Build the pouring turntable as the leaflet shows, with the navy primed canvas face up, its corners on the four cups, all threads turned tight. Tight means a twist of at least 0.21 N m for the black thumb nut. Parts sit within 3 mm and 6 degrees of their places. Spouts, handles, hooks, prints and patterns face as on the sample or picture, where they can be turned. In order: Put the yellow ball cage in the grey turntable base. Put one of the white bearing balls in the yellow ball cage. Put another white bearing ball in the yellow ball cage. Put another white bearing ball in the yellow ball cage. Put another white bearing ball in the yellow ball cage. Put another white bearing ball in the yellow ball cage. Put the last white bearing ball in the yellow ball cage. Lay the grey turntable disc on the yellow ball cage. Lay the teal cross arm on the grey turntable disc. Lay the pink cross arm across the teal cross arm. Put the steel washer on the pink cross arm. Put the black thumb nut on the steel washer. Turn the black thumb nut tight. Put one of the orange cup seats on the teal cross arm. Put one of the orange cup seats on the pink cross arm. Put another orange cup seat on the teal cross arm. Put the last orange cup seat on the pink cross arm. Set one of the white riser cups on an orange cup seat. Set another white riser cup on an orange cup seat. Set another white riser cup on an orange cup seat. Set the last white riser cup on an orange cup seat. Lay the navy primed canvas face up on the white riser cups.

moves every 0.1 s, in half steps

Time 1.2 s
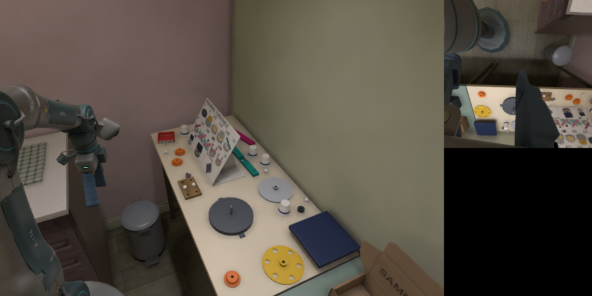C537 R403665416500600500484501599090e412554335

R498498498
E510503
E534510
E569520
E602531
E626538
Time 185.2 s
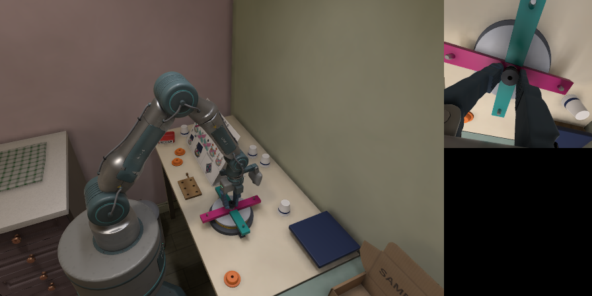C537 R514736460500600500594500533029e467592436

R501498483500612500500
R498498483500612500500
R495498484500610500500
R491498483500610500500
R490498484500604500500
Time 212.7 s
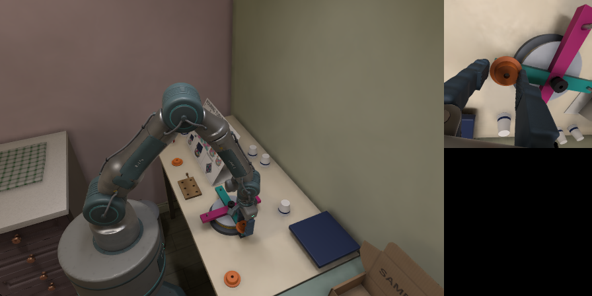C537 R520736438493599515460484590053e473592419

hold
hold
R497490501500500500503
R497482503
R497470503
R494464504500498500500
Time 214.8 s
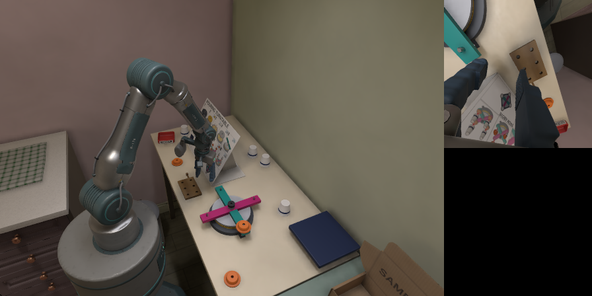C537 R472728499486599504406485532056e447587452

R426508592501466502500
R426506594503466501500
R426506592502466501500
R425504593502466502500
R426506591502466500500
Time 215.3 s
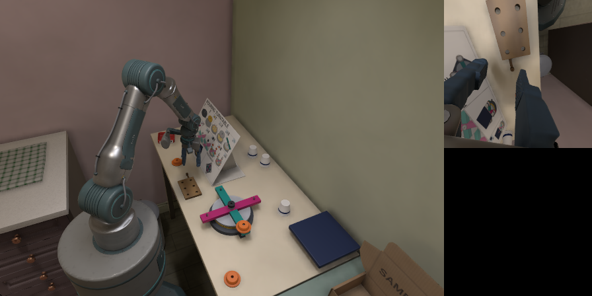C537 R453730523485599500401485502056e438593467

R427506592502466500500
R428508592502466502500
R428518589502466502500
R433532582502466500500
R450550562502468500500
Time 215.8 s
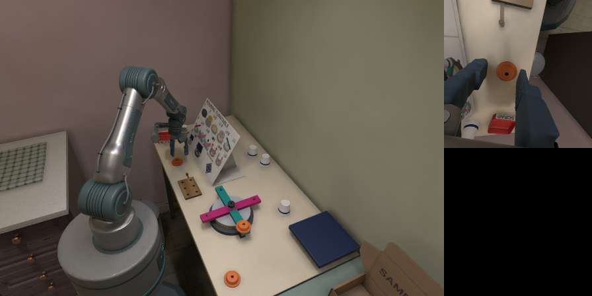C537 R436736546486599495405485473056e429603482

R467562541502472500500
R484560518502480501500
R493546506502486501500
R499524497
hold
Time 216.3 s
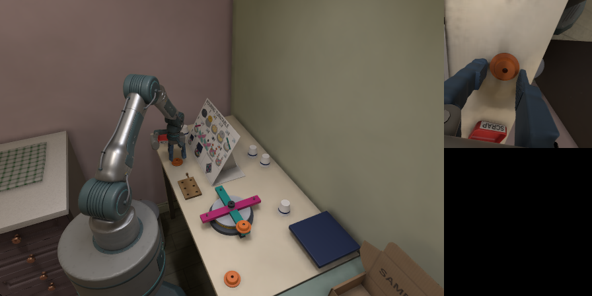C537 R433748550486599493410484460056e427614490

R499498497
hold
hold
R501508498
R502516496
R502520496
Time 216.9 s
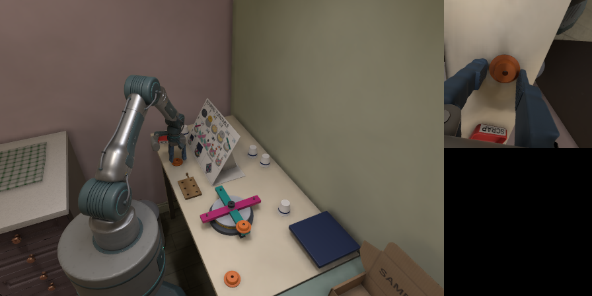C537 R433750549486599494410484460056e428615491

R501514498
hold
hold
R499498497
hold
R499498497500500500481
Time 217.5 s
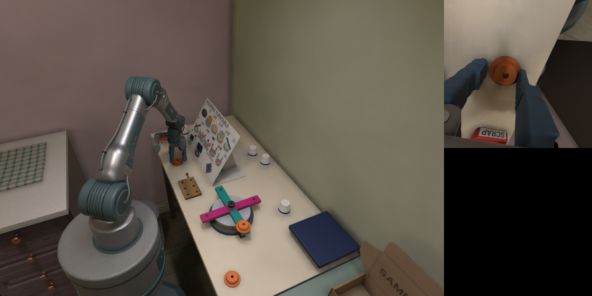C537 R433752549486599494410484460056e428617492

hold
hold
hold
hold
hold
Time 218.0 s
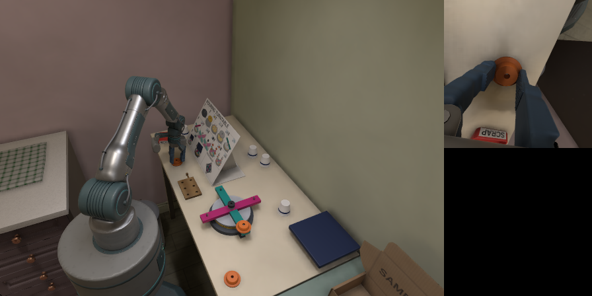C537 R433752549486599494410484460042e428617492

R498498499500500500492
hold
hold
hold
R499484497
R500468496
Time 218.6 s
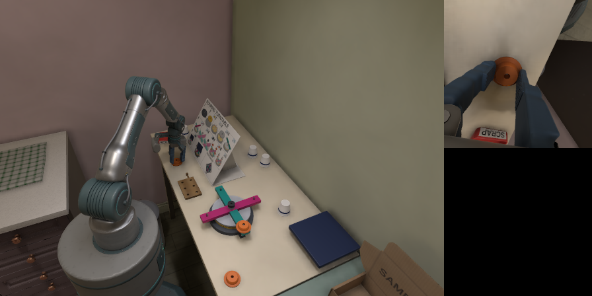C537 R433752550485599493410484460042e428617492

R505448483
R513440466
R526446437
R536458413
R543470399
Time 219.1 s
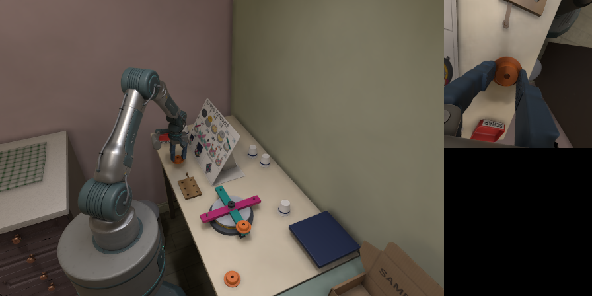C537 R437741541486599494410484460042e430604482

R544476395
R544480395
R544480395
R544480395
R544480395
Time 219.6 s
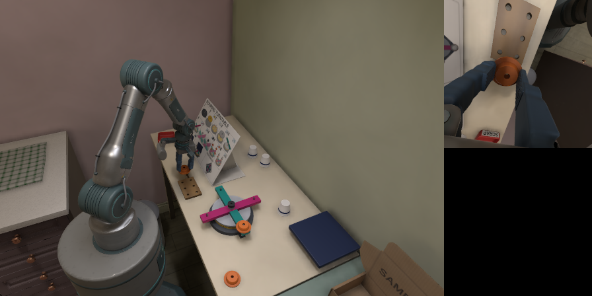C537 R450735512485599494410484460042e436592467

R544480395
R544480395
R544480395
R546480396
R546480396
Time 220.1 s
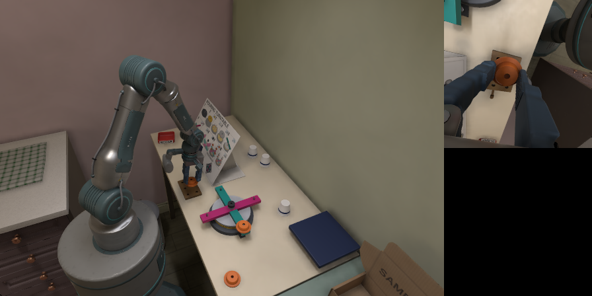C537 R461730486485599495410484460042e442584451

R544480395
R544480395
R547482394
R547484394
R545488397
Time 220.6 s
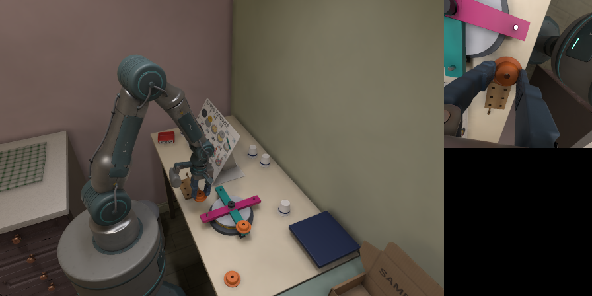C537 R472726463485599495410484460042e445579435

R539502410
R530518426
R518530453
R509532480
R502522495
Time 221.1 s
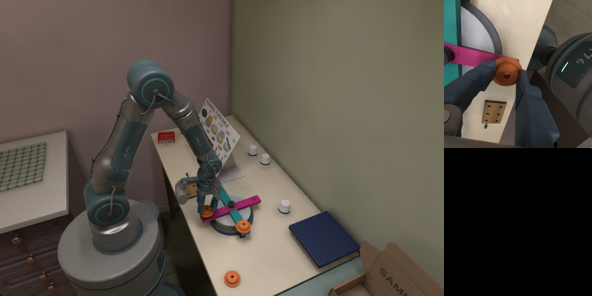C537 R479731444485599494410484460042e453581430

hold
hold
R498498499501500498500
hold
hold
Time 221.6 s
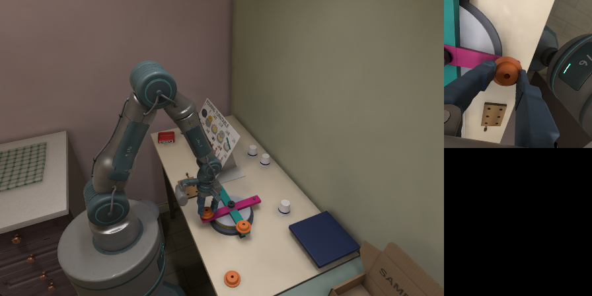C537 R479732444486599494410484460042e453581430

hold
R501502498
R501508498
R499512497
R498512499
R497512501
